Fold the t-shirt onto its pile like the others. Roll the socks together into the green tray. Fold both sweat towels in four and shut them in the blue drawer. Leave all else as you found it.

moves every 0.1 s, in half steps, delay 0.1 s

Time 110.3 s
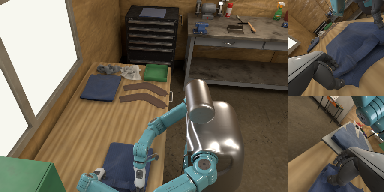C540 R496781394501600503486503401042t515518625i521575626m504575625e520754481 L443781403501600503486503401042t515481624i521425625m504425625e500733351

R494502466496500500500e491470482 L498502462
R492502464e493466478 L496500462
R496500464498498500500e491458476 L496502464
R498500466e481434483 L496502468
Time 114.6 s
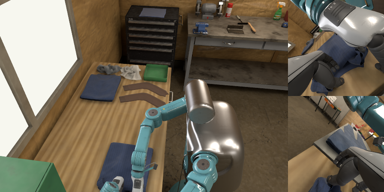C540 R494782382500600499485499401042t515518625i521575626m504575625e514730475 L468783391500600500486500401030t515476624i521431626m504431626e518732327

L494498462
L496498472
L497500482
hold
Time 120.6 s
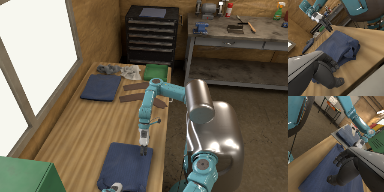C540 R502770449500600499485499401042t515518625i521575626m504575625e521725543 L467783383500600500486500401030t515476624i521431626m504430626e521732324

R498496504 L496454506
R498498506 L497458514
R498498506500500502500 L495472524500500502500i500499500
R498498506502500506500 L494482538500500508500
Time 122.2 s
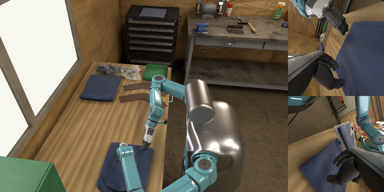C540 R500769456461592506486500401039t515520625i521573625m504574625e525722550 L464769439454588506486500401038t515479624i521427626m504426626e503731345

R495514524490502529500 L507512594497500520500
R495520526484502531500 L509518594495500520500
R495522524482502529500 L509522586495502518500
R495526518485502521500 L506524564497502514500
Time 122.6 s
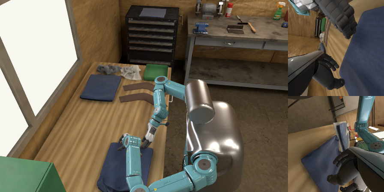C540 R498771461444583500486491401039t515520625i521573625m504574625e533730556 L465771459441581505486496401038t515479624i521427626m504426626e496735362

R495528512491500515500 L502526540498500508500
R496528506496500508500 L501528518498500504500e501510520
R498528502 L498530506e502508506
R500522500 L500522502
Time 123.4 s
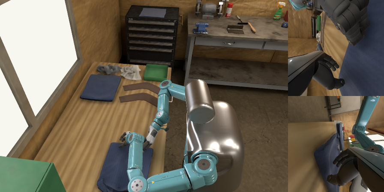C540 R497780463434575495487482403039t515520625i521573625m504574625e542741561 L465780469436576504486492401038t515479624i521427626m504426626e495740372

hold
hold
R500502500 L500502502
R500506502 L500506502
R500514502 L502512502
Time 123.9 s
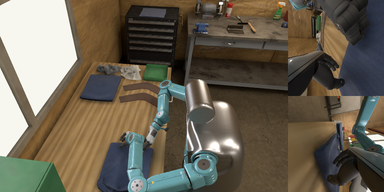C540 R497780463434575495487482403039t515520625i521573625m504574625e542741561 L465780469436577504486493401038t515479624i521427626m504426626e495740372

R500518504 L502516504
R502520504 L502518504
R502520504 L502516504
R502516502 L502514502
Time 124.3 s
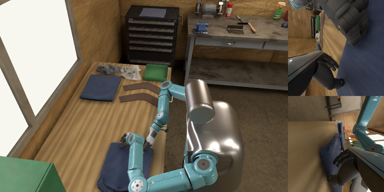C540 R497784464434575495487482403039t515520625i521573625m504574625e544743561 L465783469436577504486492401038t515479624i521427626m504426626e496742373

R500510500 L500510502
R500506500
hold
hold
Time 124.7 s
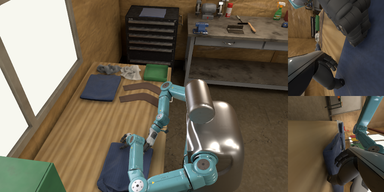C540 R497785464434575495487482403039t515520625i521573625m504574625e544745561 L466785470436577504486493401038t515480624i521427626m504426626e496743373

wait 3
L498502500
R498502500 L496504500
L496506500
R498502500 L496506500t501500500
R498502500 L496504500
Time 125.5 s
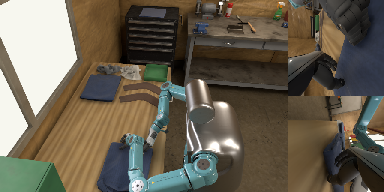C540 R497786464434575495487481403039t515520625i521573625m504574625e544745561 L465786470436577504486492401038t515480624i521427626m504426626e496743373

L496506500
L496506500
R498504500t500501500i500499500 Lt500499500i500502500m500501500
Rt501507499i500496499m500498500 Lt500494499i500504499m500503499
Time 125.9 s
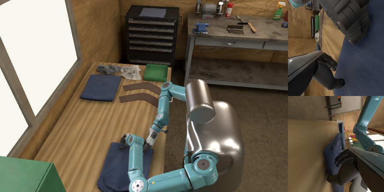C540 R497786464434575495487481403039t515520625i521573625m504574625e544745561 L465786470436576504485493401038t515480624i521428625m504426626e496744373

R498502500t500504500i500497500m500496500 L496506498t501487497i500509498m500505498
Rt501508498i500494499m500497499 Lt502477494i500515496m500508497
Rt501517496i500487498m500494499 Lt502475493i500515496m500508498
Rt502521494i500485496m501493498 L498504502t502487497i500508498
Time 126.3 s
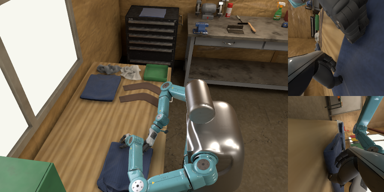C540 R497786464434575495487481403029t515527624i521570625m504570625e544745561 L464786470436576504486493401015t515466621i521438623m504433623e496744373

R498504500t501513496i500489497m500495499 Lt501497500i500502500m500502500
Rt501503500i500494499 L498506500t501502501i500500501m500501501
Rt500496502i500498500m500500501 Lt501504502i500499501m500500501
Rt500495502i500499501m500501501 Lt501504502i500499501m500500501
Rt500495502m500500501 L496506498t501504502
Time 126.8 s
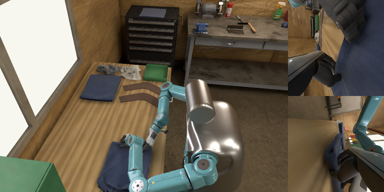C540 R497786464434575494487481403011t516538621i521563624m504565624e544745561 L464787470436576504485493401010t514463621i521440624m504436624e496744374

Lt501504502m500500501
Rt500497501i501500500 L496508498t501504501i500498501
hold
Lt501503501
Rt500498500i500502500m500501500 Lt501504501i500496501m500499500
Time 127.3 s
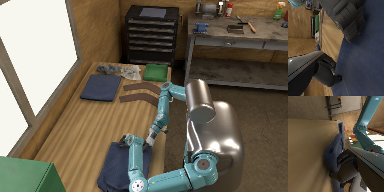C540 R497786464434575495487481403018t515532624i521563625m504565625e544745561 L464787470436576504485493401014t514467623i521440624m504436625e497744374

Rt500495501i500504501m500502501 Lt501507501i500493501m500497500
Rt500494501i500505501m500503501 Lt501507501i500492501m500496500
Lt502507501i501491502
Ri501504501 Lt502506501i501491502
R498504500i501504501 Lt502506501i501491502
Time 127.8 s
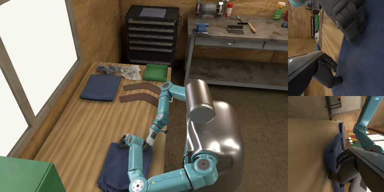C540 R497786464434575495487481403026t514526625i521566625m504568626e544745561 L464787470435576504485493401022t514472624i520437624m504432625e497744374

Lt502505501i501490502
Rt501502500i501502501m500498500 Lt501500500i501495501
Lt501493499i500500501m500502499
Rt501502500i501500500 Lt502484497i500506499m500505499
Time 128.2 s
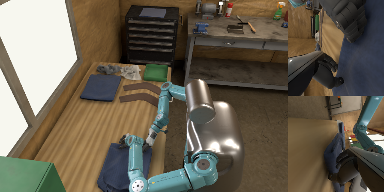C540 R497786464434575495487481403026t515526625i521567626m504567626e544745561 L464786470435576504485493401026t514474624i521435624m504432625e497744373

Rt501509498i500494499m500497499 Lt503473491i500514496m500509497
Rt501516496i500489497m500495498 L496510498t505469486i500520492m500511496
Rt501516495i500489497m500495498 Lt503481492i500513495m500507498
Rt501509498i500492498 Lt503493498i499507498m500502500
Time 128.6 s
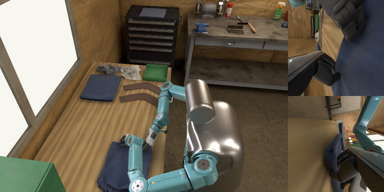C540 R497786464434575494487481403011t516537622i521563625m504563624e544745561 L464787470435576504485493401002t514458620i521441623m504440622e497744373

R498506502t500501500i500496499m500499500 Lt502498500i499503500m500500501
Rt500504499i500493498m500498500 Lt502499501
Lt502500501i500502500m500500501
Rt501510497i500489497m500496499 Lt503496499i500504499m500502500
Rt502514495i500487496m500495498 Lt503494499i500505499
Rt503521491i499482494m501492497 Lt503489496i500508498m500504499
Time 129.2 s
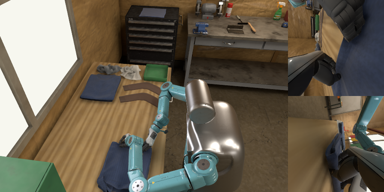C540 R496786464434575494487481403006t516540622i521562625m504560624e544745561 L464787470436576504485493401005t513461622i521442624m504440624e497744374

Rt503523489i499480492m501491497 Lt504482493i500513496m500506498
Rt504528485i499476490m501490496 Lt506474487i499518492m500508496
Rt504529485m500490496 L498508498t506473487i499519492m500508497
Rt504530484i500476490m500490496 Lt506470484i499521490m501509496
Ri503476490m500490496 Lt507470484i499522490m501509496
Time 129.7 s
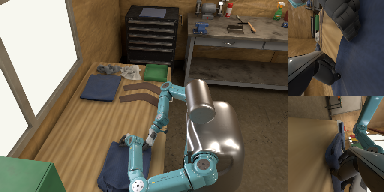C540 R496786464434575495487481403003t515541622i516559624m504558624e544745561 L464786470435576504485493401002t513459622i521442624m504443624e497744374

Rt505531483i502475489m501489495 Lt506469483i498523489m501510495
Rm501488495 L498510498t506469483
R500510502t504532482i499475488
R500508502
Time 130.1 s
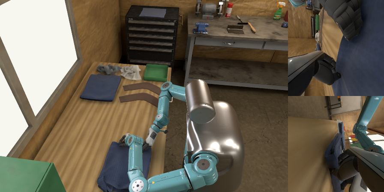C540 R496786464434575495487481403003t516540623i519559625m504557624e544745561 L464786470435576504485493401001t514459622i523443624m505443624e496744374

Rm500488494 Lt506468483
hold
Rt505533482i501474488 Lm500510495
Rt505533482 Li497523489
hold
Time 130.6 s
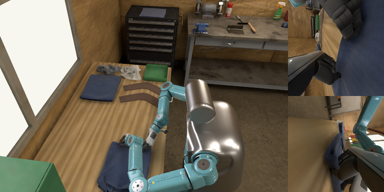C540 R496786464434575494487481403003t515540623i519559625m503557624e544745561 L464786470435576504485493401001t514459622i523443624m505444624e496744374

L498510498
Li499524489
hold
R500504500 L498506498
R500502500 L496504498t507467482m500510495
R498500500 L496500498
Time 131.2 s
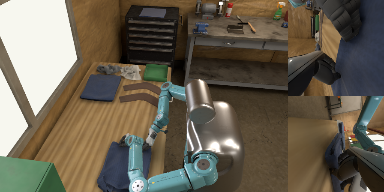C540 R496786464434575495487481403003t516540623i519559625m503557624e544745561 L464786470436576504485493401001t513459622i520443625m504444623e497744373

R500494500 L496494498
R500488500 L498488498i499525488
R500484498 L498482496t507468483m501510496
R500480498 L498480496t505474488i499520491m501508497
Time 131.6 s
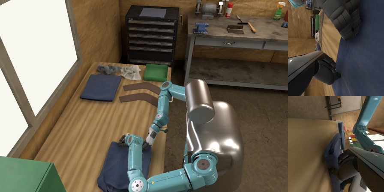C540 R496784464434575495487482403002t516540623i520559625m503557624e544744561 L464785470436577504485493401001t514459622i521442625m504444623e496743373

R500478496 L498478496t504480492i498515494m501505498
R500476496 L500476496t503485495i499512496m500504499
R500472494 L500474496
R498468494 L498470494502500500500
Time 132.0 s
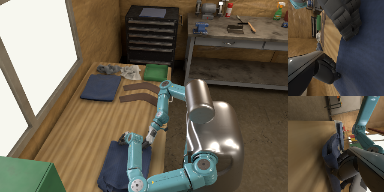C540 R496779463434575495486482403002t516540623i520558625m503557624e542742561 L463780469436577504485493401002t514460623i521442625m504444624e496740372

R498466492502500500500 L498466492t503484494i499513495
R497464490506500500500 L497462490504500502500
R499458488506500500500 L497460488504500502500
R497456486506502502500 L497456486504498500500
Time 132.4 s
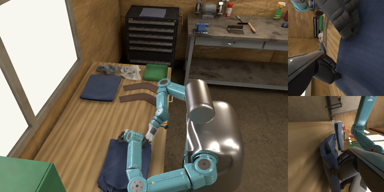C540 R496772462434575497487484402003t516540623i520558625m503557624e538737559 L463772467435576505485495401002t514460624i521443625m504445625e495737370

R497454486508502502500 L497452486504500500500
R497450486508500500500e467454480 L495452486504500502500
R497450488508500500500e471448482 L495450486504500502500
R497448490506502502500t504534482 L497448488504500502500
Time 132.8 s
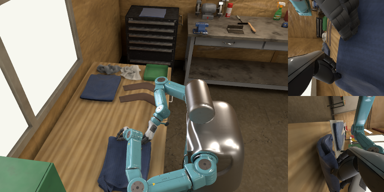C540 R495762459434575501486489402003t516540623i520558625m503557624e531730555 L462762464435575508486498401002t514460624i521443625m504445625e495733367

R497448490506500502500 L497448488
R497448490 L495450490502500502500
R496448492504500502500m502488494 L496450492
R498450494i500474487 L496448494
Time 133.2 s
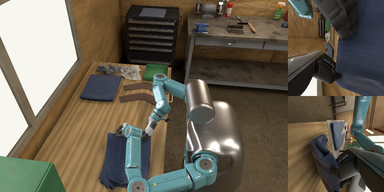C540 R494751457433575504486493401002t516540623i520558625m503557624e527720552 L461751462434574509486499401002t514460624i521443625m504445625e495727364

R498448494504500502500t504534481 L496446494500500502500e498464498
R496446494 L498446496e498464498
R496444494504500502500 L496446494500500502500e500466498
R496444496 L496446496500500502500
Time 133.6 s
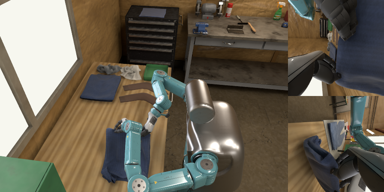C540 R494740456433574506486495401003t516540623i519558625m503557624e525712549 L461740461433574509486500401002t514460624i521443625m504445625e494721364

R496442496502502502500 L494444496500498504500
R496442496502500504500 L496442496
R494440496504500504500 L494440496500500504500
R494440496e505456490 L494440496
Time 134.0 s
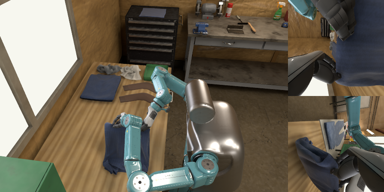C540 R493728455431572508486497401003t516540623i519558625m503557624e525703547 L460728460432572509486499401002t514460624i521443625m504445625e494714364

R494440496502500502500 L494440496500500504500
R494438496502500504500 L494438496
R494436498502500504500 L494436498502500504500
R494436498502500504500 L494436498
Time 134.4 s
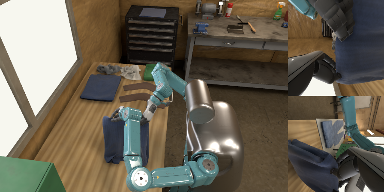C540 R491715455430571510485499401003t516540623i519558625m503557624e526695544 L458715459430571509486499401002t514460624i521443625m504445625e495708366

R494440498502500504500 L494440500500500504500
R496446498 L496446500
R498458500500500502500 L496458500500500504500e506470506
R498472500500500502500 L496474500e504482504
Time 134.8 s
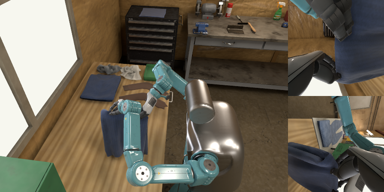C540 R490703454429569510486500401003t516540623i519558625m503557624e527689542 L457703459428569510486499401002t514460624i521443625m504445625e495701368

R498486500 L498488500e502494500
R500494500500500502500 L500494500
hold
hold
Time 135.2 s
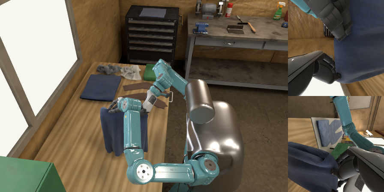C540 R490700454428569510486500401003t516540623i519558625m503557624e528687541 L457700459428568510486499401002t514460624i521443625m504445625e496699369

R500500500
hold
hold
hold
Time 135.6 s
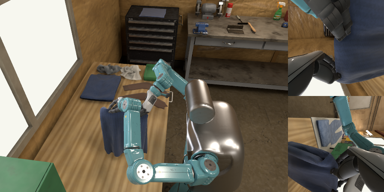C540 R490700454428568511486500401003t516540623i519558625m503557624e528687541 L457700459428568510486499401002t514460624i521443625m504445625e496699369

hold
hold
hold
hold
hold
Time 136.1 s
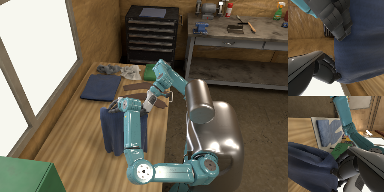C540 R490700454428568511486500401003t516540623i519558625m503557624e528687541 L457700459428568510486499401002t514460624i521443625m504445625e496699369

hold
hold
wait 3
R496500498 L496500498
R490498495500498500500 L490500493500498500500
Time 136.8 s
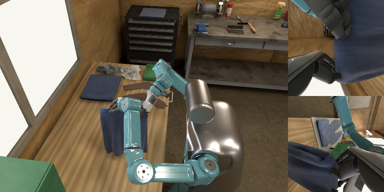C540 R490700454428568511486500401003t516540623i519558625m503557624e528687541 L457700459428568510486499401002t514460624i521443625m504445625e496699369

R479496491500496502500 L477498487500496502500
R469496486500496502500 L469496480500496502500
R461496482500494504500 L463494476500494504500
R457496480500492504500 L456494472500492504500
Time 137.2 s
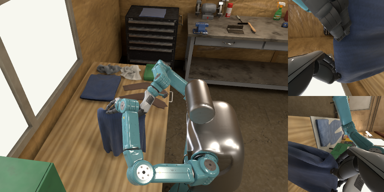C540 R486699453427568509488500401003t516540623i519558625m503557624e526688540 L453700457427568508488499401002t514460624i521443625m504445625e496699368

R455494480500492504500 L454494472500492504500
R455494480500494506500t504534481e489502483 L452494471500494504500
R455494480500494506500 L454494470500494504500
R455492480498492504500 L454494470500492504500
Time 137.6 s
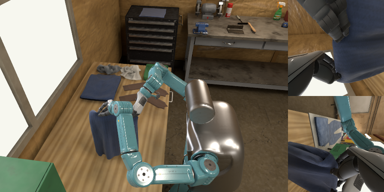C540 R476698448425566506493500400002t516540623i519558625m503557624e523690536 L443698451425566505493499400002t513460624i521443625m504445625e496700366

R455494480498492504500 L454494472500492506500
R455494480500494506500 L454494472500492506500
R455494478500494506500 L454494470500492504500
R455494478500492504500 L454494470500492504500
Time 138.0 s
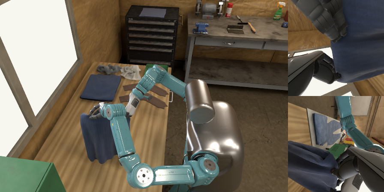C540 R466697444423563501498500400002t516540623i519558625m503557625e520691531 L434697444422563501498499400002t513460624i521443625m504445625e496701366

R455496480498492504500 L454494472498494504500
R455494480498492504500 L454494472498494506500
R457494480500492506500 L456492472500492506500
R457494480500494506500 L456494472500492504500e500492506
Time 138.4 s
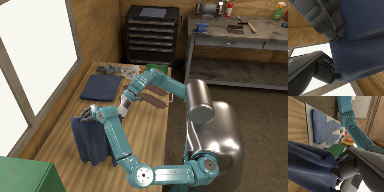C540 R456696439421561497503499400002t516540623i519558625m503557625e517693525 L424696438421561497503499400001t513460624i521443625m504445625e496701366

R455494478500494506500 L454494472500492504500e500488508
R455492480498492504500 L454492472500494506500
R455494480498492504500 L454494470500494506500
R453494481500494504500 L454494470500492504500
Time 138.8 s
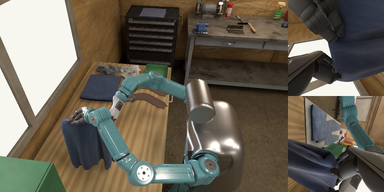C540 R447694435420559493509500400002t516541623i519559625m503557625e514694517 L414694432419558493509499400001t513460624i521443625m504445625e496699368

R455494478500494506500 L454494472500492504500
R457494480500492506500 L456492472500492504500
R461494482500494504500 L459494474500494504500
R465496484500494504500e500490456 L465496480498494504500
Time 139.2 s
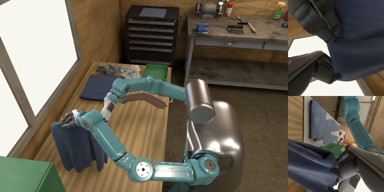C540 R437693430418556489514500401002t517541623i519559625m503557625e513695508 L405693426418556488514500401001t513460624i521443625m504445625e496698371

R475496489i500473487e502488470 L475496485498496504500
R486496495498498502500e503492486 L485496491
R494496498m501487494 L494498494500498502500
L498500498
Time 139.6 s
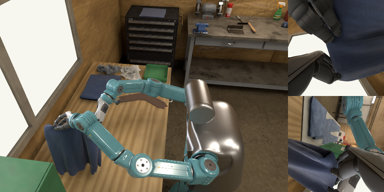C540 R431693428418555486517500401002t517541623i520559626m503557625e513694501 L399692422417555486516500401001t513460624i521443625m504445625e495697375

hold
Rt503534481
hold
hold
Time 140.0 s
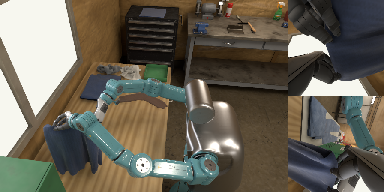C540 R431692428418555486517500401002t517541623i521559626m502556625e513694500 L399692422417554485517500401001t513460624i521443625m504445625e495697375

hold
hold
B501497499
B502492498
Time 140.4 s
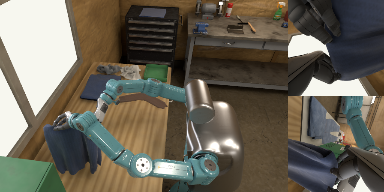C540 R431693428418555486517500401002t517541623i521559626m502556625e513694500 L399692422417554485517500401001t513460624i521443625m504445625e495697375

B504486497
B507481495
B509475493
B510469492
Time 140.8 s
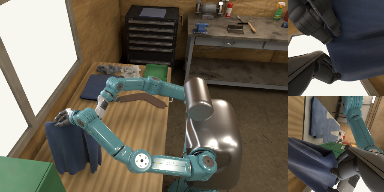C540 R430692435418555487516500401002t517541623i521559626m502556625e513694507 L398692429417554486516500401001t513460624i521443625m504445625e494697382

B511463490
B513458489
B515453488
B517449486
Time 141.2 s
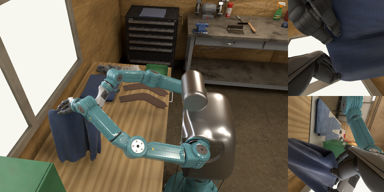C540 R428692456417555489513500401002t517541623i521559626m502556625e512694525 L395692451417554489513500401001t513460624i521443625m504445625e490697401

B518445485
B518442484
B519438484
B520436483
